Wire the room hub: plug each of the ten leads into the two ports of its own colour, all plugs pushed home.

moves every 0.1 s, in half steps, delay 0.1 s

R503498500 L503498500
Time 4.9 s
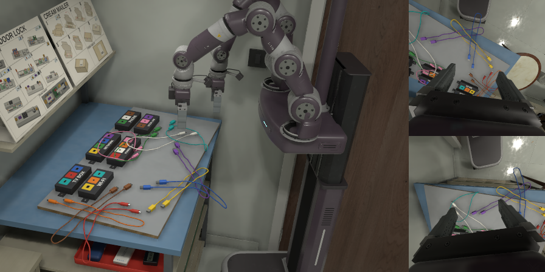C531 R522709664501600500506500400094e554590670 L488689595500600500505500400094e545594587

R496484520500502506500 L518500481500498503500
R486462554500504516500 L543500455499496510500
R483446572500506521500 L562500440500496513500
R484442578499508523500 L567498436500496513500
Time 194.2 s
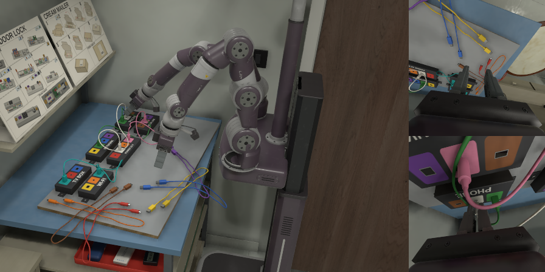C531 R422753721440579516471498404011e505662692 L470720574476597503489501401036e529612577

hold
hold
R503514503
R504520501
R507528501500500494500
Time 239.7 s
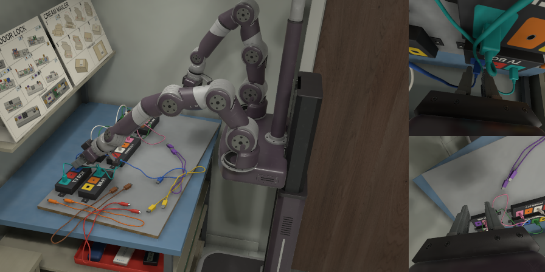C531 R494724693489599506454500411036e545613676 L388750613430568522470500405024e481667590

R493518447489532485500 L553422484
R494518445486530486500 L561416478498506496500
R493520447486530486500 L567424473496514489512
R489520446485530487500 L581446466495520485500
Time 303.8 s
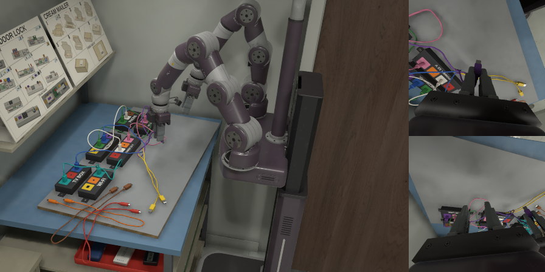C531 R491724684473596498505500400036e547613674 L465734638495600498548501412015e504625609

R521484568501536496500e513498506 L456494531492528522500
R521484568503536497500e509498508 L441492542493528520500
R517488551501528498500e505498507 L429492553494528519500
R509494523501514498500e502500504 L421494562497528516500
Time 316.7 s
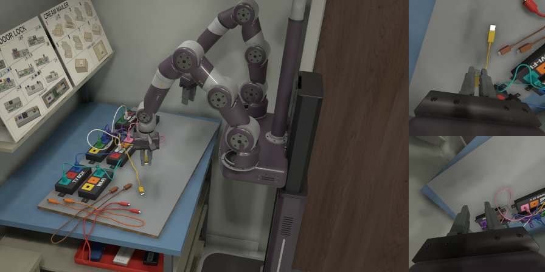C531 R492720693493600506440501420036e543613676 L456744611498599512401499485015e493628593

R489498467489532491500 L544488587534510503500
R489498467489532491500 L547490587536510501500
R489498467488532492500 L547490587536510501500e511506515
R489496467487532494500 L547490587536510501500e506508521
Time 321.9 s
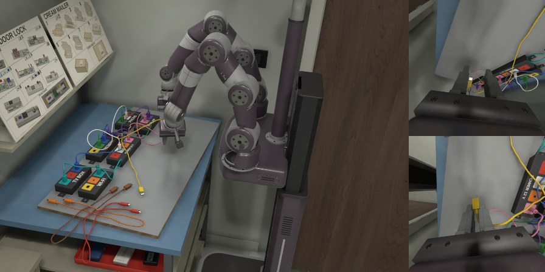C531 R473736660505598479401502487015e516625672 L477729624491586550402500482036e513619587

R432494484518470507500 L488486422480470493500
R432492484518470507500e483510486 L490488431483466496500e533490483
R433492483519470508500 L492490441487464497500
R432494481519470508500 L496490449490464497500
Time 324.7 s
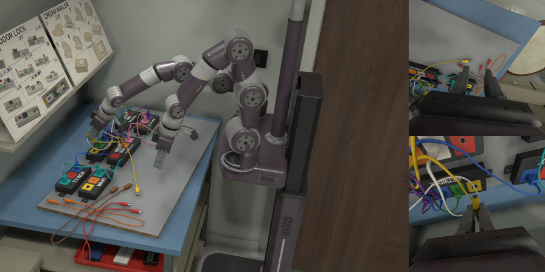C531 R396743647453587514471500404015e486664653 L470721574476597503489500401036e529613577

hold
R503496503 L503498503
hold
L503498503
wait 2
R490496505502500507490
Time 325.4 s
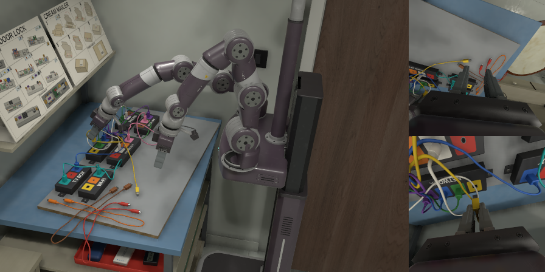C531 R396742647453587514471500404015e486664653 L470721574476597503489500401036e530613577

R481498507502500513500
R485510505502502510500
R493524502
R497528500500500503500
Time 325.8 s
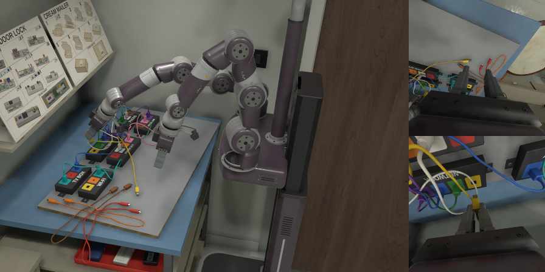C531 R394743648449584516470500404015e485666653 L470721574476597503489500401036e530613577

R499526502
R503518503
R507506501
R518500497
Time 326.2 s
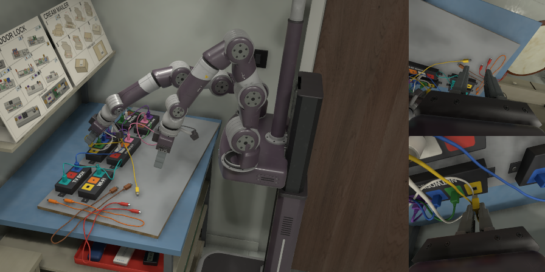C531 R393749648448584516470500404015e484670653 L470721574476597503488500401036e529613577

R528498492
R531498492
R529498493
R521500497
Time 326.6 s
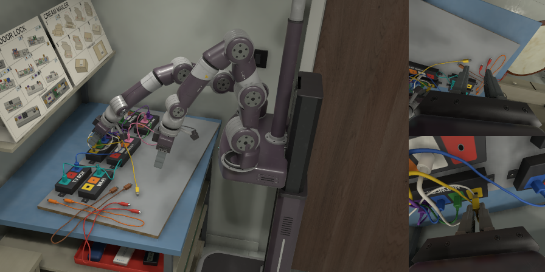C531 R398749646447584516471499404015e486665652 L470721574476597503488500401036e530613577

R507498501
R493498505
R485500505
R488502505
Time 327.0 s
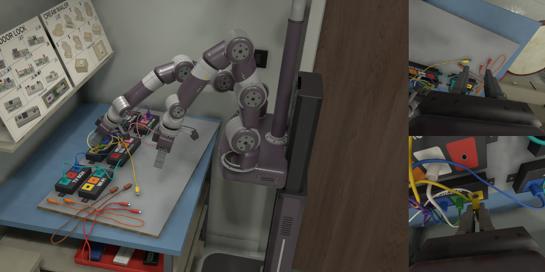C531 R399749646448584516470500404015e487664651 L470721574476597503488500401036e529613577

R496504505
R500508503
R503510503
R505512504
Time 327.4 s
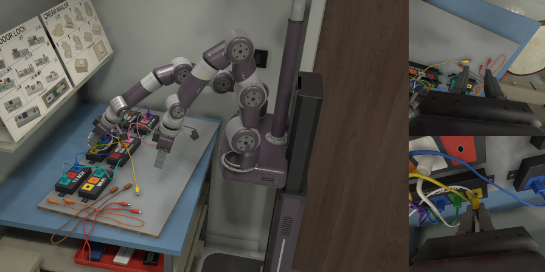C531 R397750646447584516471499404015e486666652 L470721574476597503488500401036e529613577

R503516505
hold
hold
R505498507
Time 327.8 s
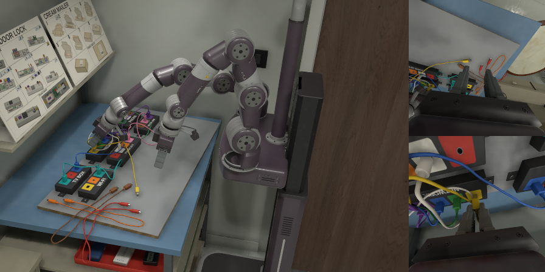C531 R397750646447584515471499404015e486667652 L470721574476597503489500401036e529613577

R506490508
R506494508501500498500
R505504504
R504508501
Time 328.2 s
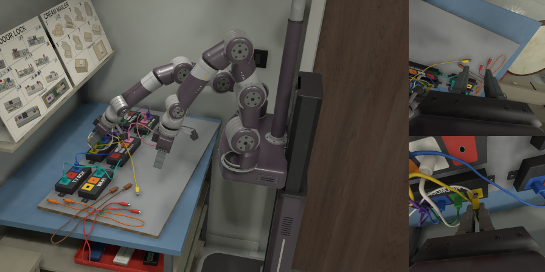C531 R397750646448584515471499404015e486665652 L470721574476597503489500401036e529613577

R503510503
R505514504 L502498501
R503516505
hold
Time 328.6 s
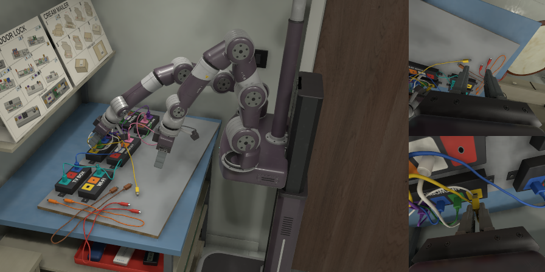C531 R397750646447584515471499404015e486666652 L470721574476597503489500401036e529613577

hold
R504498508
R502486507
R500482503
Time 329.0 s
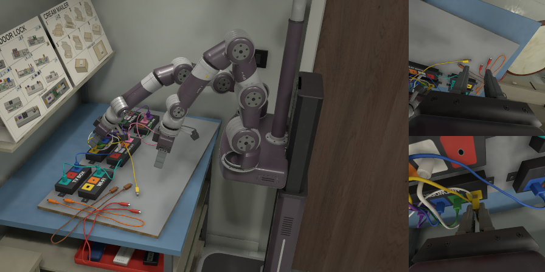C531 R397750646447584515471499404015e486666652 L470721574476597503489500401036e529613577

R500484494
R499490483
R497498479
R497506485
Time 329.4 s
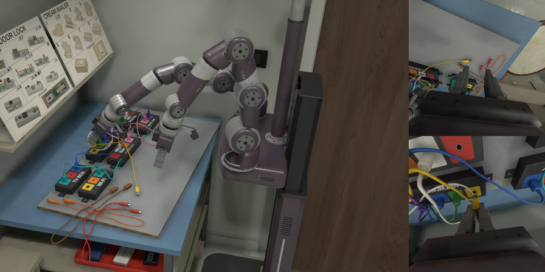C531 R397748645448584516471500404015e486665651 L470721575476597503488500401036e530613577

R500510494
R503508505
R504502511
R505498515
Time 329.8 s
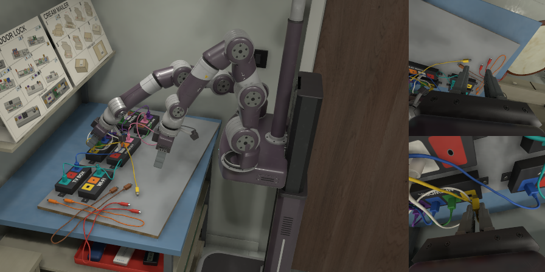C531 R396750643448584516471500404015e486668650 L470721574476597503488500401036e530613577

R509500518
R510498519
R508496515
R506498508
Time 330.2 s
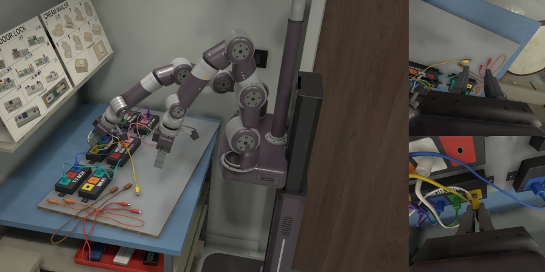C531 R397750646448584516471500404015e486666652 L470721574476597503488500401036e530613577

R503500503
R501500498
R501502498
R503504500
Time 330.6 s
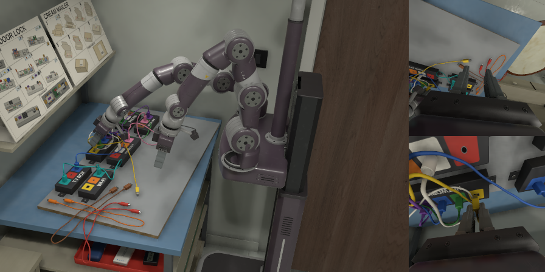C531 R397750647448584516471500404015e486665652 L470721574476597503489500401036e530613577

R502506501
R502506501
R502510501
hold
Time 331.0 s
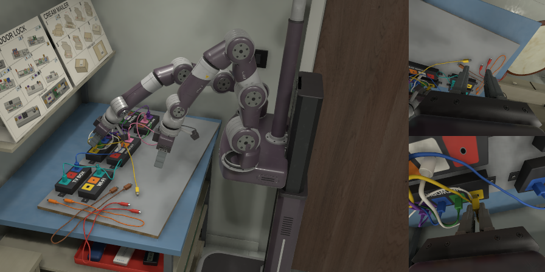C531 R397750647448584516471500404015e486666652 L470721574476597503488500401036e530613577

hold
R502502501498498499500
R502496501
R503494500500498500500
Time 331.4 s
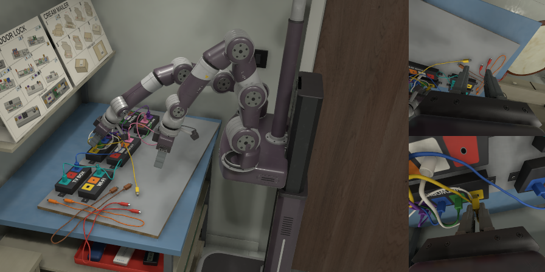C531 R397750647448584515472500404015e486666652 L470721575476597503488500401036e529613577

R501494498
R501496498
R500500500
R502504501
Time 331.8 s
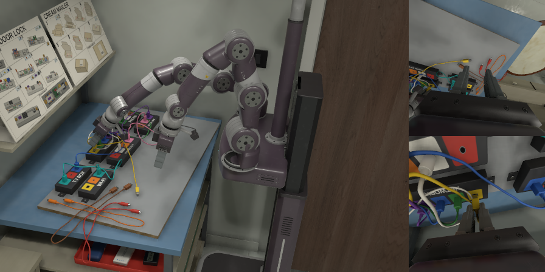C531 R397750646448584515472500404015e486666652 L470721574476597503489500401036e530613577

R502506501
R502506501
hold
R503504503
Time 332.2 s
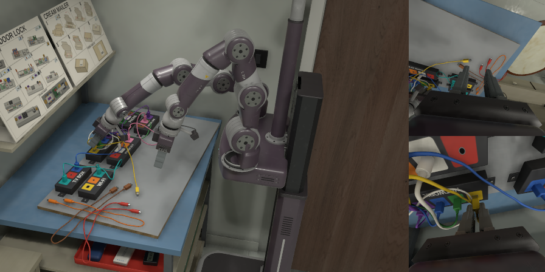C531 R397751646448584515472500404015e486667652 L470721574476597503488500401036e530613577

hold
hold
hold
R503510503
R504520501
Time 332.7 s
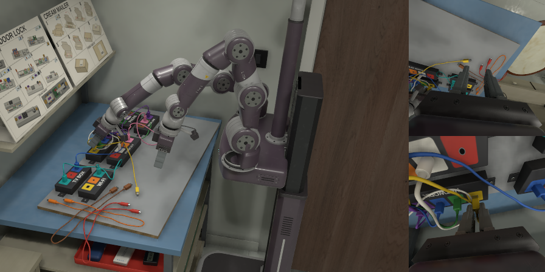C531 R397751646447584515472500404015e486667652 L470721574476597503488500401036e529613577

R509528502498500496500
R512534502
R513540503498500493500
R516540503
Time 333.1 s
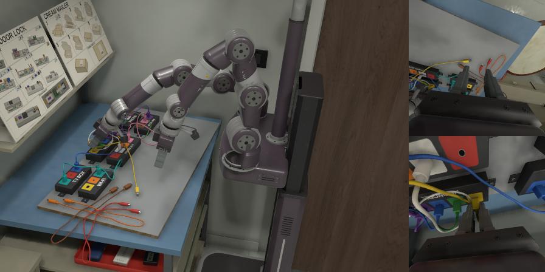C531 R397753646446583514472499404015e485668652 L470721575476597503488500401036e529613577

hold
R513534503
R512526502
R509520502502500494500
